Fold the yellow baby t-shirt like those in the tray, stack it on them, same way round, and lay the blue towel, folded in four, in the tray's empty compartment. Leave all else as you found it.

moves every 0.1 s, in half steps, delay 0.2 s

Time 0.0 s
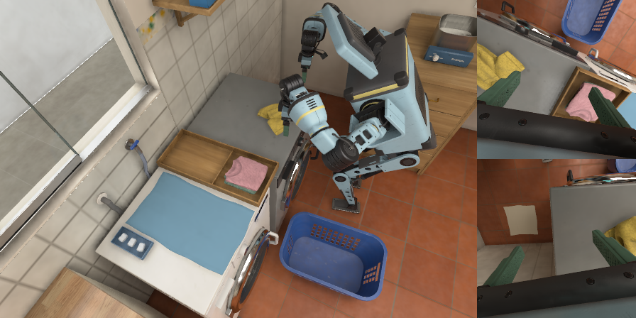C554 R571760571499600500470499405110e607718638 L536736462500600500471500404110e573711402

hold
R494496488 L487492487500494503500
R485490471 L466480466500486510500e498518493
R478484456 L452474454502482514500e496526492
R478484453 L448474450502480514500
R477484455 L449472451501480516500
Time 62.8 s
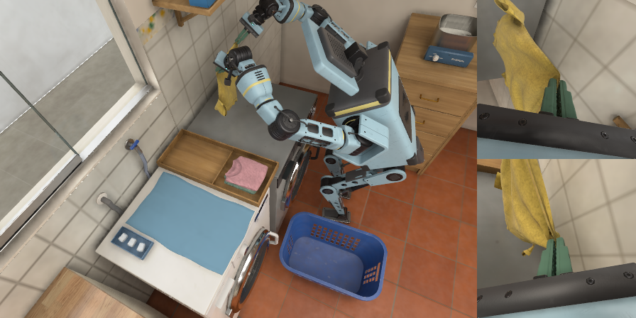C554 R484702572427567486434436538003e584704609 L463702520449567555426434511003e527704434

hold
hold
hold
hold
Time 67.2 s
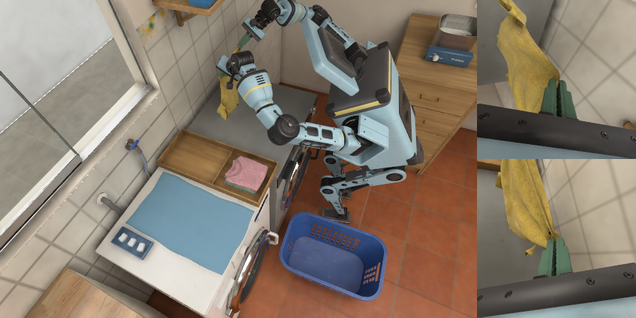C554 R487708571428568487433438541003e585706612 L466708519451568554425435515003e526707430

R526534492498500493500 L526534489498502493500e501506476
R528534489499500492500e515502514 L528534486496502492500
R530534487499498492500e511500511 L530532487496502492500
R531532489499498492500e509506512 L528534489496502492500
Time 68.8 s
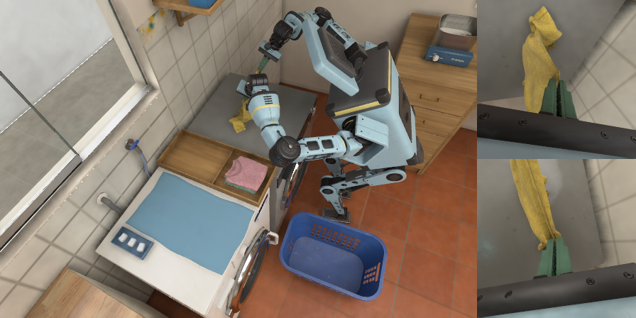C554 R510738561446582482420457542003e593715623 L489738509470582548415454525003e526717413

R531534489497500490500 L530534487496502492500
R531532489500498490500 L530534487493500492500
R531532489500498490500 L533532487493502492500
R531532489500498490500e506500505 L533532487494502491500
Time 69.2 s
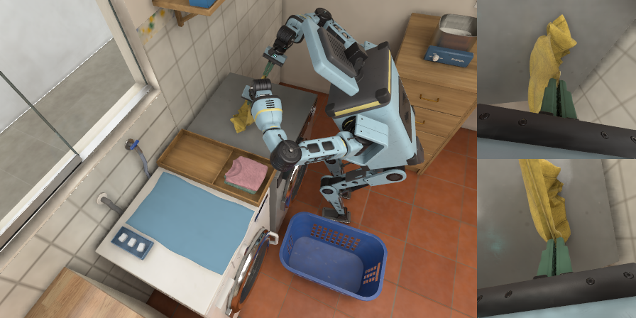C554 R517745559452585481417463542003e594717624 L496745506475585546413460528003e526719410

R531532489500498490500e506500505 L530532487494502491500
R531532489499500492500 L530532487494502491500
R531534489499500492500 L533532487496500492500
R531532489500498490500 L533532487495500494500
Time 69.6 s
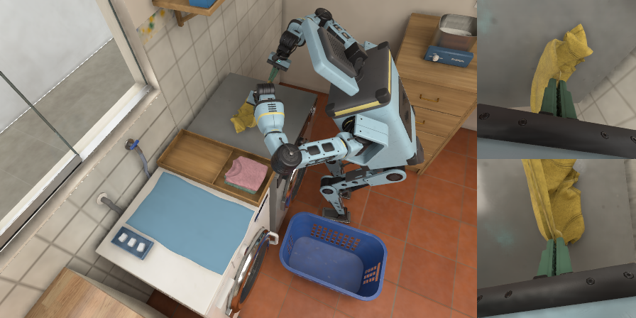C554 R524753556459589480414469541003e595718626 L503753503482589542411467531003e527722407

R533532487500498490500 L531534486493502492500e503502492
R533532487500500490500 L531534486493502490500
R534532488501500488500 L533530487492502491500
R535532487500498487500 L534532486492502491500
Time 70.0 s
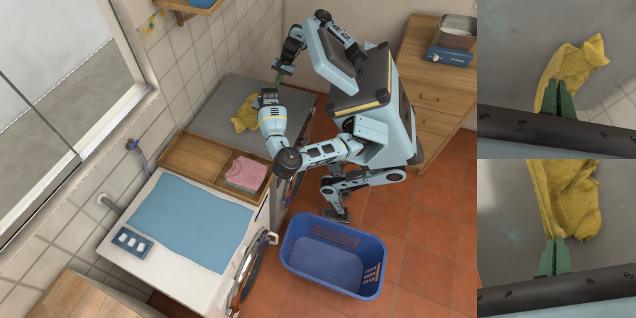C554 R530759553464591480412474541003e595720626 L509759501486591539409473532003e527723405

R535532487501498488500 L535532487492502491500
R535532487501500488500 L534532486492500491500
R535532487501498488500 L534532486492500491500
R535530487501498488500 L535532484492502491500
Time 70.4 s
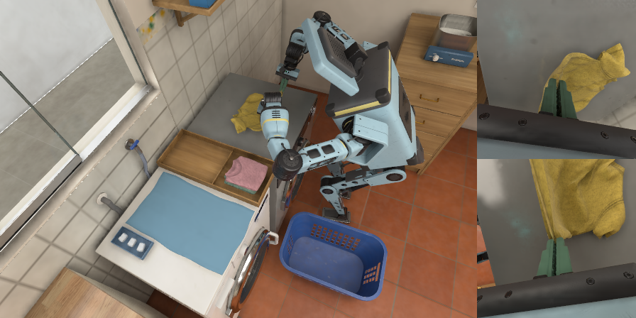C554 R538766550472594480410482540003e594722626 L517766498493594534408481535003e527725404

R535530487501500488500 L535532484492502491500
R535532487501500488500e492502494 L534532486492502491500
R535532487501498488500 L535532487490500493500
R537528488503498490500 L535530487489500494500e498502503
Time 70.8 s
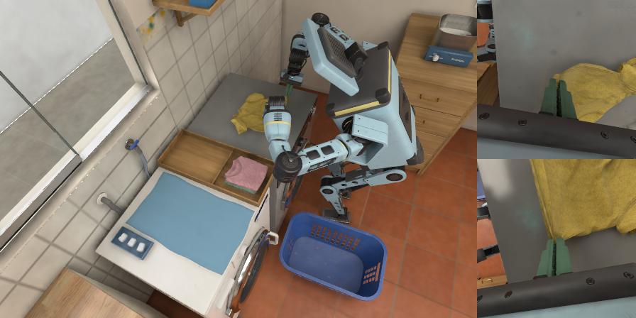C554 R546774547481596481409490539003e592724625 L525774494500596527407490536003e527728403

R537528488504500491500 L537528485490502497500e498500506
R535528487506500492500 L535526484490502497500e498500506
R535528487507500490500 L535528484490500497500e497502508
R537528488506500489500 L537528485490500497500
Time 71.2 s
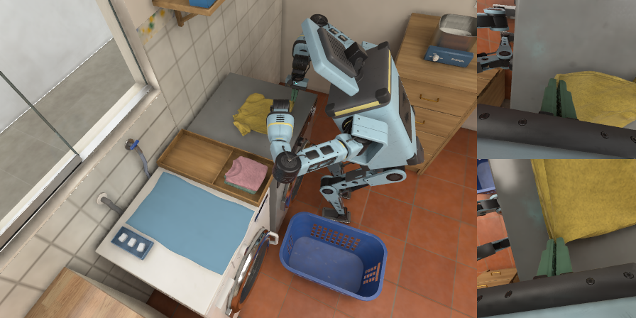C554 R554781544488598483408495539003e589725624 L533781491503598520407495537003e527729404

R534526488504500491500 L534526486491500498500
R520516493 L520516490494500498500
R507504498
L500500500
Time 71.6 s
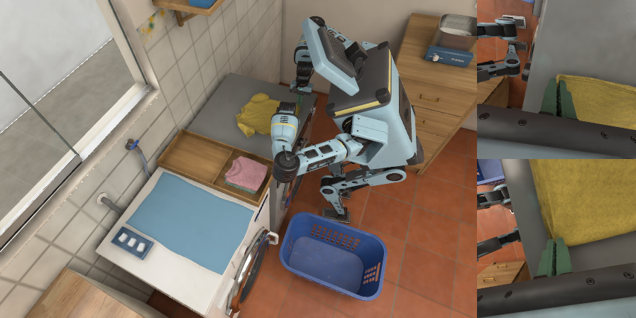C554 R561786541494599487408500538003e587726622 L539786488504599514407499537003e526730405

hold
hold
R500504500 L500504500
R500510500500498500515 L500510500500500500514
R500510500 L500510500
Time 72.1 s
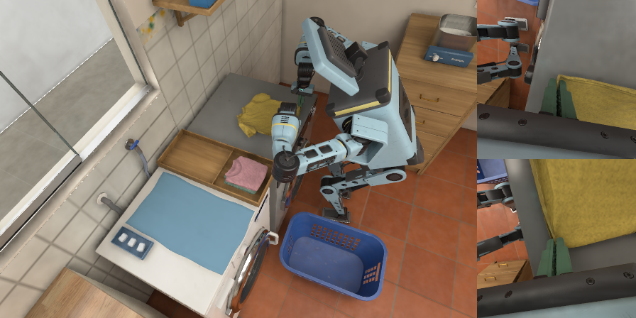C554 R562787541494599487408500538003e586727621 L540787488505599513407500537003e526730405

hold
hold
R500500500500502500517 L500500500500500500518
hold
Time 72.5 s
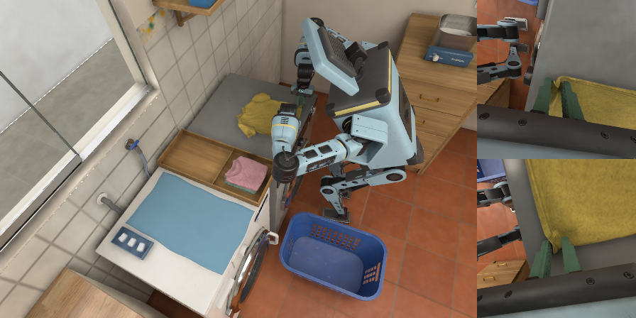C554 R562788541495599487407500538018e586728622 L540788488505599513407500537017e526731405

hold
hold
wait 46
R500498500500500500508 L500498500500500500507
R500482500 L500482500
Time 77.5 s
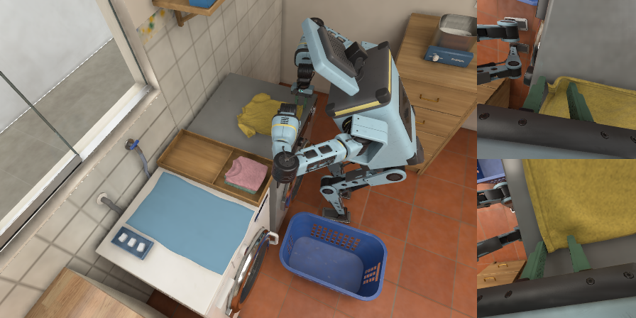C554 R562788541494599487408500538035e586728622 L540788488505599513407500537035e526731405

R500462500500500500513 L500462500500500500514
R500454500 L500452500
R500452500500498500504 L500452500500500500504
R493460502503488500500e505474496 L496462502498492499500e502472501
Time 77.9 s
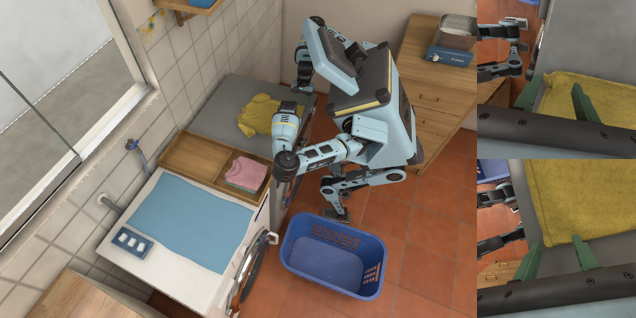C554 R562783541494599487408500538050e587726622 L540783488505599513407500537050e526729405

R487472507504474501505 L492472504498480499505
R486478509503466502500 L491476506497474500500
R486478509503464502505 L490478507497474500505
R484478511504464501500 L490478507498474499500
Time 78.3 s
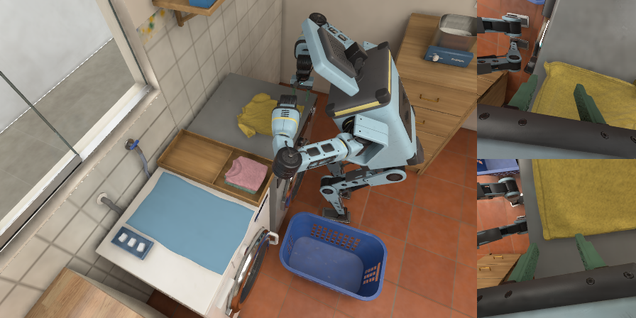C554 R560775542495599488403499526059e588721621 L539775488504599513404500528059e527724405

R484478511504466501504 L491478506498474499504
R484478508503466502500 L491476506498474499500
R486478509503464502505e500492497 L491476506497474500505
R484478511503466502500e500492497 L491478506497474500500
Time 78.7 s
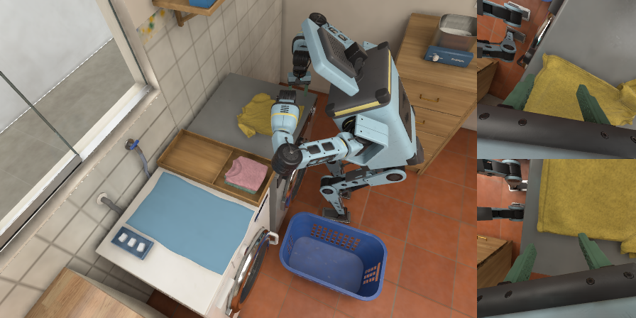C554 R557770544497599490400497499068e587720621 L537770490502599512400501509068e527720407

R484478511503466502504e498494496 L491478506498474499504
R486478509504466501500e496492495 L490478507498474499500
R484478508504466501505 L491478506498474499505
R483476509503464502500 L491478506497474500500
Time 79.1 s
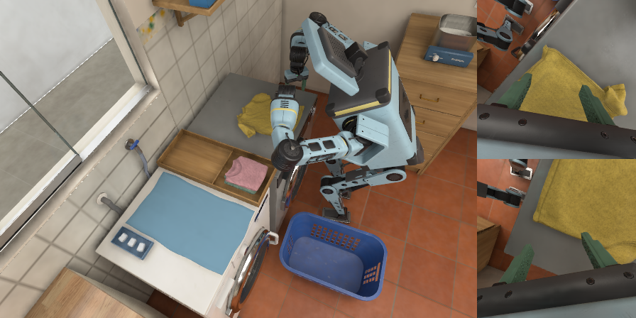C554 R554765546498600492404496473077e587719620 L535765491500599511401502488077e527717409

R484478511503464502505 L491478506497474500505
R484478511505466504500 L491478506498474499500
R484478508505466504504 L491478506500474500504e507478508
R484476508503466502500 L491478506498474499500
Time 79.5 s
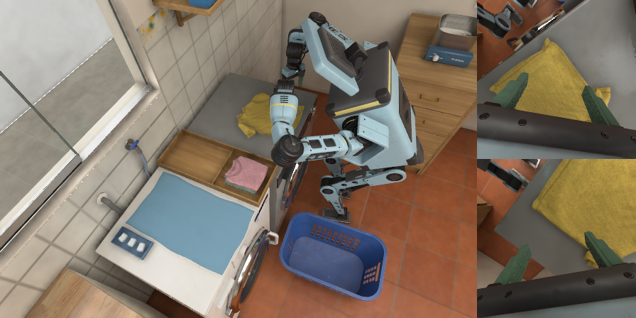C554 R550760548498600494415496448087e586718619 L533760492499600509405501469087e528713411

R484478511504466501505 L490476507497474500505
R484478511503466502500 L490478507497474500500
R483478509503464502505e499488494 L491478506498474499505
R483478509503464502500e498488493 L490478503498474499500
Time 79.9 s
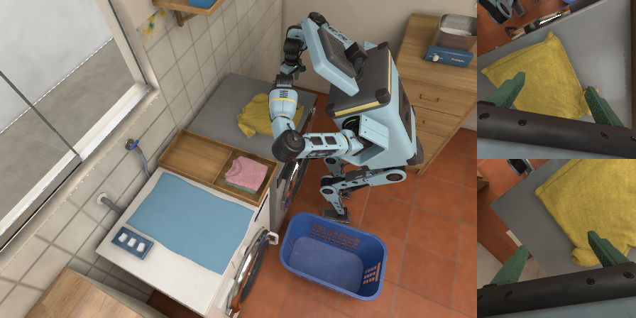C554 R546754551498600497434496425096e585717617 L531754494497600507414501448096e529708414

R484478508503466502504 L489476504497474500504
R486478509504466501500 L491478506497474500500
R484478511504466501505e500484493 L492478507498474499505
R484478511505466504500e504482495 L491478506500474500500
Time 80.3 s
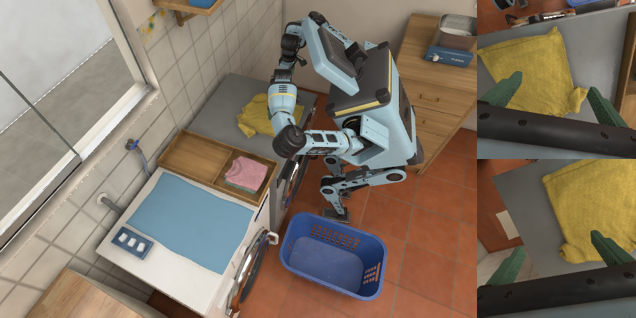C554 R543750552497600499453497412105e584716616 L529750495496600505425501434105e530705416

R486478509505466504500e504482495 L491478506499474502500
R488484506502478501500e502484494 L495484504498484499500
R495494504500492500500 L499494502498494499500
hold
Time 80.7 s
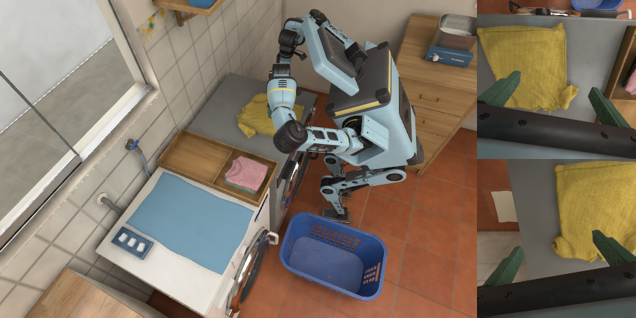C554 R540745555495600501478500402110e585712615 L527745496496600503439500421110e531701418

hold
R484514505500502500493 L517514521500496500491e489512521
R467526513500504500486 L534528544500492500483e482516544
R460532520500506497500 L539532555500490497500e486506555
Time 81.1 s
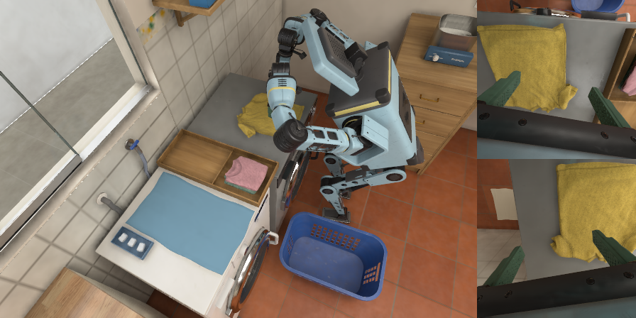C554 R539745555495600501478500402110e585712615 L527745496496600503440500420107e531701419

R460530520500506497493 L540530553500490497491
R462530516500506500500 L541530552500490497500
R462530516500506500492 L541530552498490499492
R462530516 L540530553500490500500
